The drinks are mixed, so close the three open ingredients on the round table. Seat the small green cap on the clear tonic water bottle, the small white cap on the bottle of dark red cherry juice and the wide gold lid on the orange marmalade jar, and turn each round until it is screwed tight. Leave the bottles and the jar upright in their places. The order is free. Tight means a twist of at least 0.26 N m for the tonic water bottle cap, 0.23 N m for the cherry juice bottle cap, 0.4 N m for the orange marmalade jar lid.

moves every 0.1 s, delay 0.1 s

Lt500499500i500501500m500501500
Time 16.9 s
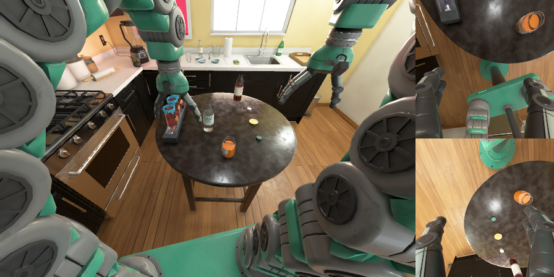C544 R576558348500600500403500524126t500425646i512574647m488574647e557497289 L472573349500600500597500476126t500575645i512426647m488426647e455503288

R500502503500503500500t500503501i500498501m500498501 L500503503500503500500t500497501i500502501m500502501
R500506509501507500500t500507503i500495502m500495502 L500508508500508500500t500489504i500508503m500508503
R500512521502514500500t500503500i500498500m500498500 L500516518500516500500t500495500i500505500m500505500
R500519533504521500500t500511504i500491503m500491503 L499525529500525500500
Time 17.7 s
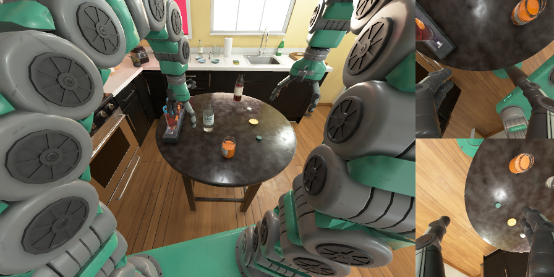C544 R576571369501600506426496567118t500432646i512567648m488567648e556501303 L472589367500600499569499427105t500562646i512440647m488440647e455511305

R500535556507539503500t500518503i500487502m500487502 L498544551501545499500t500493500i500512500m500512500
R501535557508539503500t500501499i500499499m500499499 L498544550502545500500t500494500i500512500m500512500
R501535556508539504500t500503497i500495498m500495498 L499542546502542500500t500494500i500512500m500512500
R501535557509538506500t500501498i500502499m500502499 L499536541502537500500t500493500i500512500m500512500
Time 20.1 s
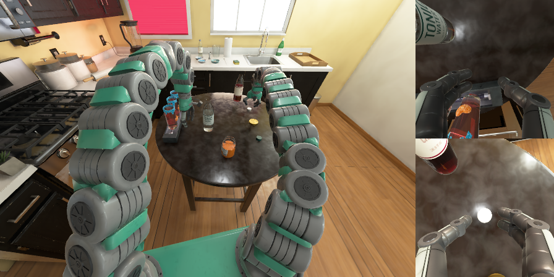C544 R577637477506590543599500485043t500470645i512529647m488529647e568567384 L471618400500600500474500403043t500531646i512471647m488471647e458535340

R499505501
R499509502500501500500
R499514502
R500518503
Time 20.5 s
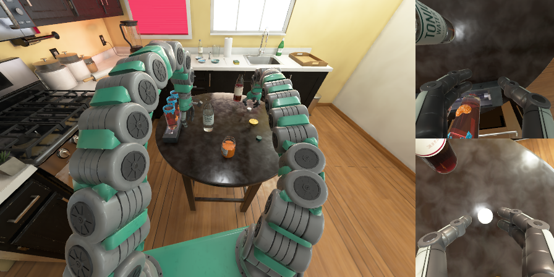C544 R577639478507590543599500484043t500469645i512529647m488529647e568568385 L471618400500600500474500403043t500531646i512471647m488471647e458535340

R500518503
R500515503
R500509502
R500505501
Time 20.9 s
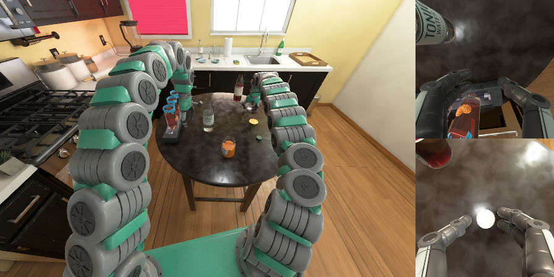C544 R577646479507590543599500484043t500469645i512529647m488529646e568572386 L471618400500600500474500403043t500531646i512471647m488471647e458535340

hold
hold
Rt500504500i500495500m500496501
hold
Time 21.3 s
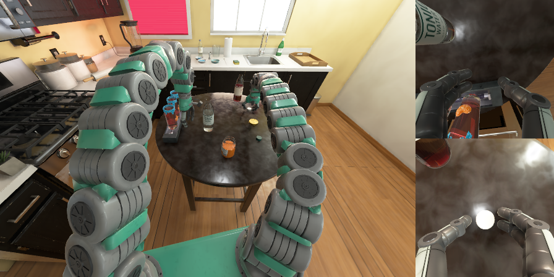C544 R577646479507590543599499484043t500469645i512529647m488529646e567572387 L471618400500600500474500403043t500531646i512471647m488471647e458535340

Rt500504500i500495500
Rt500504500i500495500m500496500
Rt500504500i500495500m500495500
Rt500504500i500495500
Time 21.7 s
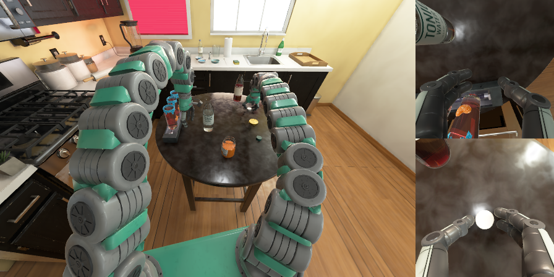C544 R577646479508590543599499484034t500475645i512523647m488528646e567572387 L471618400500600500474500403043t500531646i512471647m488471647e458535340

Rt500504500i500495500
Rt500504500i500495500
Rt500499500i500499499
Ri500500499m500499500
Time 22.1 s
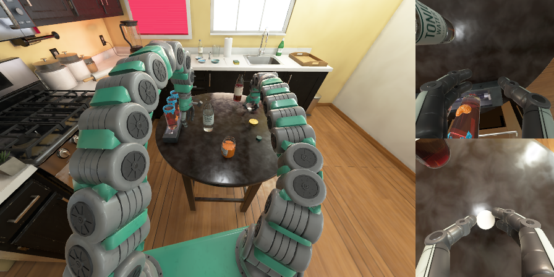C544 R577646479508590543599499484028t500478645i512519647m488527646e567572387 L471618400500600500474500403043t500531646i512471647m488471647e458535340

Rt500504499i500496499m500498500
Rt500509498i500492498m500494499
Rt500512496i500490497m500491498
Rt500510497
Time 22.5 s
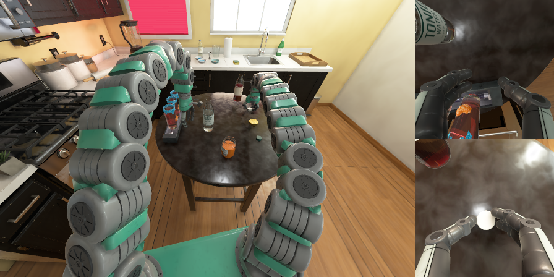C544 R577646479508590543599499484026t500480645i512518646m488526646e567572387 L471618400500600500474500403043t500531646i512471647m488471647e458535340

Ri500489497m500494499
Rm500496500
hold
R499503500500500500500
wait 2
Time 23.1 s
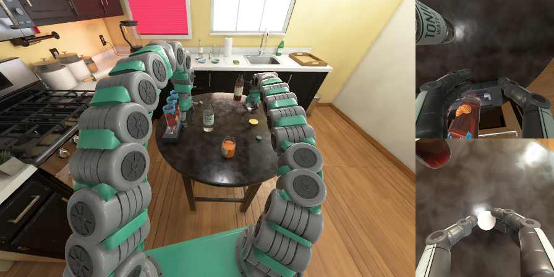C544 R577646479508590544599499484023t500480645i512518646m488523645e567572387 L471618400500600500474500403043t500531646i512471647m488471647e458535340

R499500500
R499497500
R498493499
R497489496500499501500m500495499
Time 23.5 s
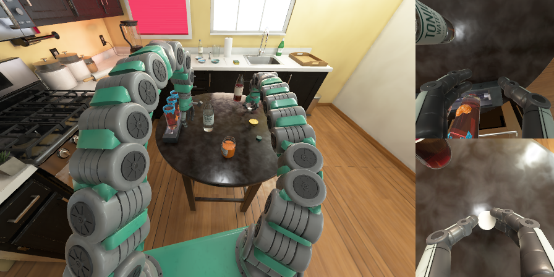C544 R577645479508590544599499484021t500481645i512515646m488524646e567572387 L471618400500600500474500403043t500531646i512471647m488471647e458535340

R492486489t500505499i500495499m500495499
R486486482500498500500
R477489473500496500500t500506498i500494498e479474476
R473494466500495500500t500508497i500493497m500494498
